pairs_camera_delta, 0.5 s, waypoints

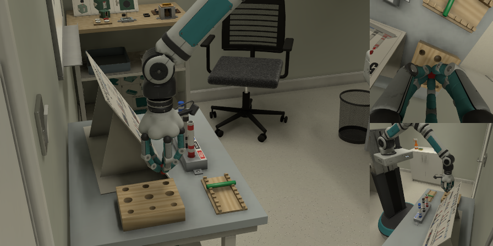R -53 100 1154, 2 90 43, -29 42 -86, 14, tips 0 -14 147, 13 -4 146, 9 12 147, -9 12 147, -14 -5 146. Base. Camera 714, -3 -90 -44

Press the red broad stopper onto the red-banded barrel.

position x=+36 y=-87 z=+68 rotation rx=+0.2 ry=+0.1 rz=-0.3 grip=-14 thumb thumb_x=+0 thumb_y=+9 thumb_z=-5 index index_x=-11 index_y=+4 index_z=-7 middle middle_x=-8 middle_y=-10 middle_z=-7 ring ring_x=+8 ring_y=-10 ring_z=-7 little little_x=+11 little_y=+3 little_z=-6 | base forward=+0 left=+0 turn_left=+0.0
